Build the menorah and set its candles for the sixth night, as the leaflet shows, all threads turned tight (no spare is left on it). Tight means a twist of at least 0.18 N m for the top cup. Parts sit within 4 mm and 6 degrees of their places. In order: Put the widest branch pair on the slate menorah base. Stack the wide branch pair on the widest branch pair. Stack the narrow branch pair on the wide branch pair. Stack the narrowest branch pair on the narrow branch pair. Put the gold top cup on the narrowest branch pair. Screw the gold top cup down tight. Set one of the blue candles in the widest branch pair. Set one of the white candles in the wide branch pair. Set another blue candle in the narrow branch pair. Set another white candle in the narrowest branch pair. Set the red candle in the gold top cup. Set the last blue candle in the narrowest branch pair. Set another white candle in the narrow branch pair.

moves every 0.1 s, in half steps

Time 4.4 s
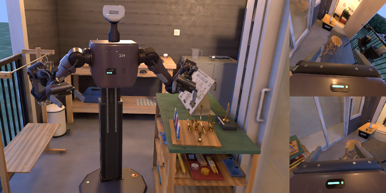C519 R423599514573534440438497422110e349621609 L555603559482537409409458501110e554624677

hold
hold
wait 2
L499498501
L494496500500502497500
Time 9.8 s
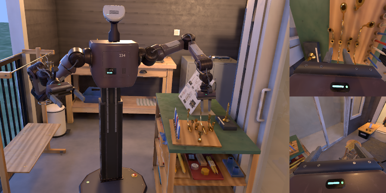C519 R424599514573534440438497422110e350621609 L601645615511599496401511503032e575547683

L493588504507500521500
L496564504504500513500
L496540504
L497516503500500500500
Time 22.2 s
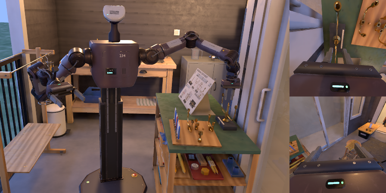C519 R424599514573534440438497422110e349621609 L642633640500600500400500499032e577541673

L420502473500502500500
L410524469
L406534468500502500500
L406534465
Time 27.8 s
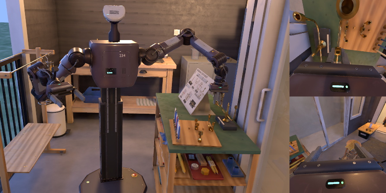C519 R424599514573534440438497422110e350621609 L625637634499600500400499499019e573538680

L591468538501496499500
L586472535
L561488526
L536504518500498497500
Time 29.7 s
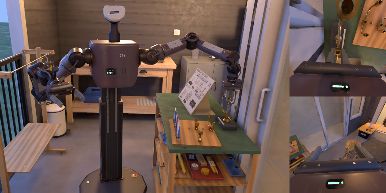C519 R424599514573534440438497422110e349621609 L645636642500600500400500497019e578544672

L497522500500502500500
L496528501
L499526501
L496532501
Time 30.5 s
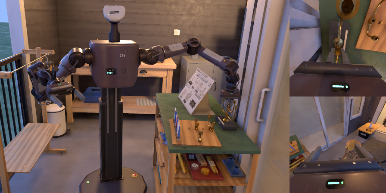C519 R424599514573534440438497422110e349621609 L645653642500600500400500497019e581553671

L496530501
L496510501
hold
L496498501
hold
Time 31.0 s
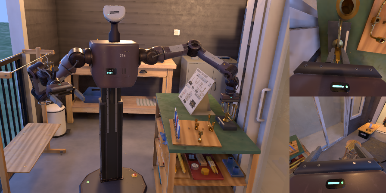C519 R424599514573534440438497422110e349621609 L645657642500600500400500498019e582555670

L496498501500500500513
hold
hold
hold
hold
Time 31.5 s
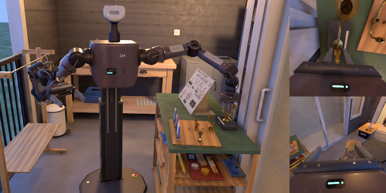C519 R424599514573534440438497422110e349621609 L645657642500600500400500498032e582555670

L497498503
L497496503
L497480503
L497460500
L497432500500502500500
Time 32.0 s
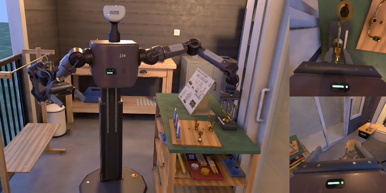C519 R424599514573534440438497422110e349621609 L645652642500600500400500498032e581553670

L496414501
L493408499500502500500
L486418495500502500500
L470450482500502500500
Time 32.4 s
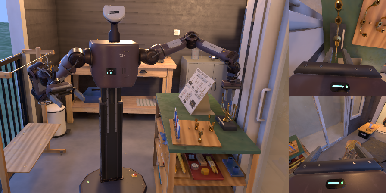C519 R424599514573534440438497422110e349621609 L643633641501600500400501499032e578542671

L453488466499504501500e492492517
L441522454
L437542450500502500500
L433550449
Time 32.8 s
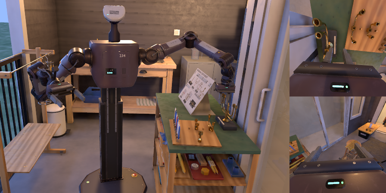C519 R424599514573534440438497422110e349621609 L631639630500600500400500502032e577542675

L433552446500502500500
L433554449
L437556450500502500500
L444560457499502499500
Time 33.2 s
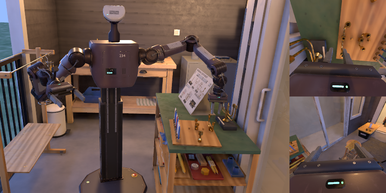C519 R424599514573534440438497422110e349621609 L617652618500600500400500503032e579548674

L454564467
L473552482500502500500
L487536493
L496518499
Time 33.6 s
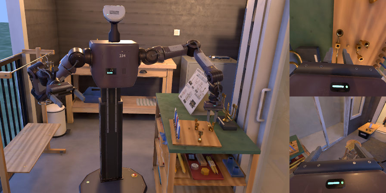C519 R424599514573534440438497422110e349621609 L612662615500600501400500504032e582555672

hold
hold
hold
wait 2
L500498500
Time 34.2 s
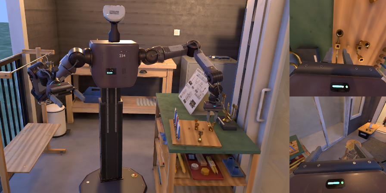C519 R424599514573534440438497422110e349621609 L612663615500600500400500504032e582556672

hold
hold
hold
L497512503
L499528504
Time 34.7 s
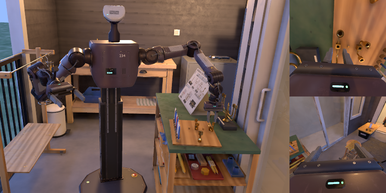C519 R424599514573534440438497422110e349621609 L612663614501600500400501504032e582557671

L500540503
L499544501
L497538503
L499528504
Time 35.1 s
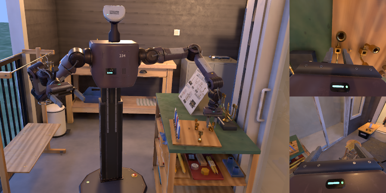C519 R424599514573534440438497422110e349621609 L612672615500600500400500504032e583563670

L497514503
hold
hold
L497498500500500500468
hold
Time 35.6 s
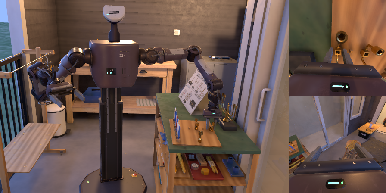C519 R424599514573534440438497422110e349621609 L612675615500600500400500504032e583564669

L499498501
hold
hold
hold
L499494501
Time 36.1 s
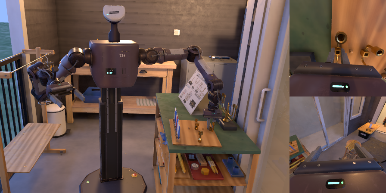C519 R424599514573534440438497422110e349621609 L612675615500600501400500504019e583564669

L499478501
L500458503499498499500
L507436513
L516420527500498500500
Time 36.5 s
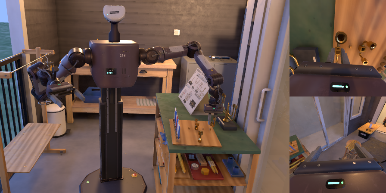C519 R424599514573534440438497422110e349621609 L614665616501600500400501503019e582557671

L531418546499496501500
L542426563e478444523
L551432568500498500500
L555432567500496500500
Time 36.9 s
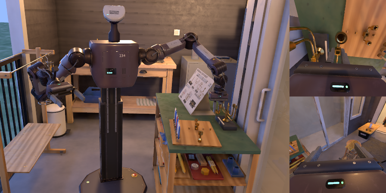C519 R424599514573534440438497422110e349621609 L624649630500600500400500500019e577544676

L559432563
L563432555501496499500
L566436544
L567444531500498500500
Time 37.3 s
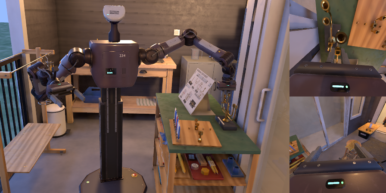C519 R424599514573534440438497422110e349621609 L638635641500600500400500498019e575538675

L551472519500498500500
L533496509
L513506504
L501508501
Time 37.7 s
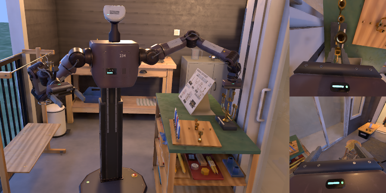C519 R424599514573534440438497422110e349621609 L645634642500600500400500497019e577540670

L496504501
L496500501
hold
hold
L497498503
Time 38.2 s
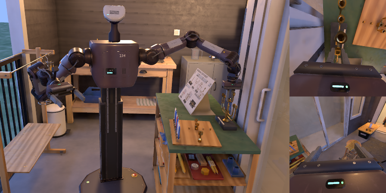C519 R424599514573534440438497422110e349621609 L645635642500600500400500497019e578541670

L497500503
L497510500
L497524500501500501500
L499530501
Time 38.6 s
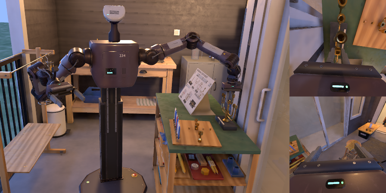C519 R424599514573534440438497422110e349621609 L645640642499600501400499497019e579543669

L499530501
L497536500
L497544503
L497540503
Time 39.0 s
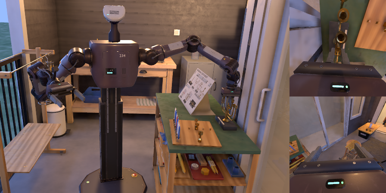C519 R424599514573534440438497422110e349621609 L645649642499600500400499497019e580548669

L499530501
L499514501
hold
hold
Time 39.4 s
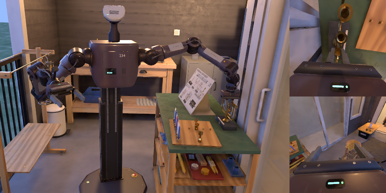C519 R424599514573534440438497422110e349621609 L645652642500600500400500497019e581550668

hold
L499500501501500499513
hold
hold
hold
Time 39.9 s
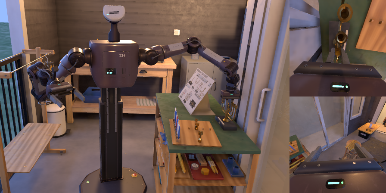C519 R424599514573534440438497422110e349621609 L645652642500600501400500497019e581550668

hold
L496498501
L496486501
L496464501
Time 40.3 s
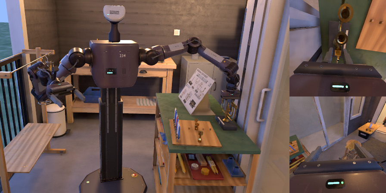C519 R424599514573534440438497422110e349621609 L645651642500600501400500497032e581550668

L496438501
L493412502500502500500e485458505
L480414495
L460440484497502500500
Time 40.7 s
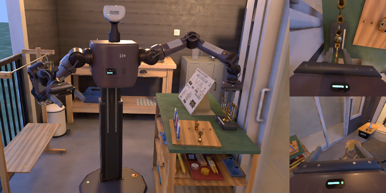C519 R424599514573534440438497422110e349621609 L644635641500600501400500498032e578541670

L436480471499504501500
L417516465
L409536459500502500500
L407540458
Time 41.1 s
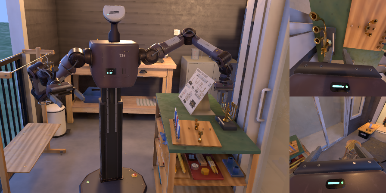C519 R424599514573534440438497422110e349621609 L627637633500600501400500500032e573537677

L406540459500502500500
L406542459
L407542458499504501500
L409544456
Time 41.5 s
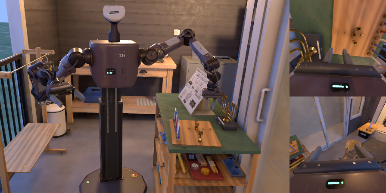C519 R424599514573534440438497422110e349621609 L610645625500600501400500502032e574539679

L414550462
L423560467500502500500
L443558476
L469548486
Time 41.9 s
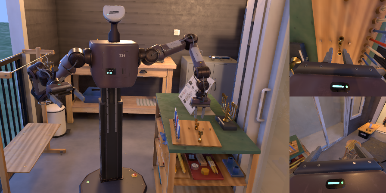C519 R424599514573534440438497422110e349621609 L592657617500600501400500504032e578547676

L489532497
hold
L499500501
L499498501
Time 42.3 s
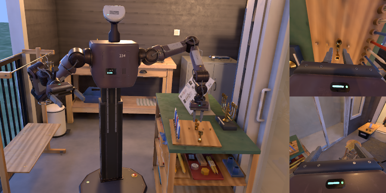C519 R424599514573534440438497422110e349621609 L590663615500600500400500504032e579550675

hold
L499506501
L499520501
L499534504
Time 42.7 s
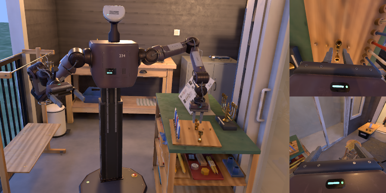C519 R424599514573534440438497422110e349621609 L589665615500600500400500504032e580551674

L500542503
L499542501
L497534503
L499520501
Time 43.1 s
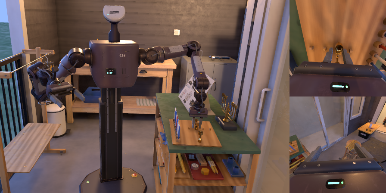C519 R424599514573534440438497422110e349621609 L590675616500600500400500504032e582557672

hold
L499500501
L499498501499500499468
hold
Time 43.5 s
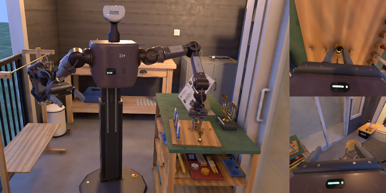C519 R424599514573534440438497422110e349621609 L590675616501600500400501504032e582558672

hold
hold
hold
hold
L497496503
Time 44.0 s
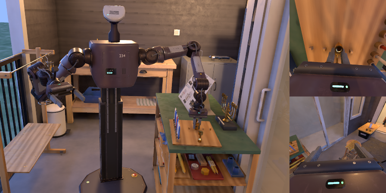C519 R424599514573534440438497422110e349621609 L590675616500600500400501504019e582557672

L499482501
L500464503
L506444506
L514428508500498500500e485464519
